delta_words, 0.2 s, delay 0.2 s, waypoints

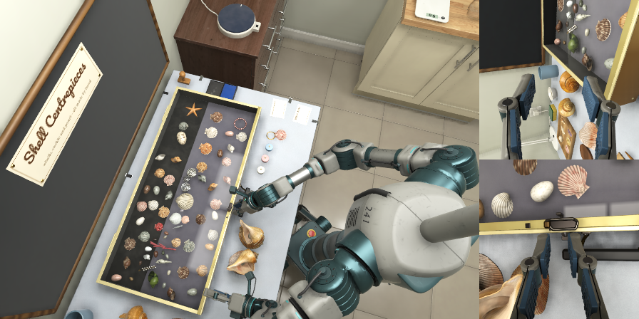R -6 1272 267, -51 86 -5, 26 21 94, 20. L -89 1176 -47, -88 38 27, 37 92 -9, 55. Base. Camera 2126, 0 94 35, 100 0 0

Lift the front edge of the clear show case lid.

R left 22 up 20 away 6 tipaway 13 cw 1 tipleft 2 open 26 L left 1 down 1 tipaway 0 B500500500
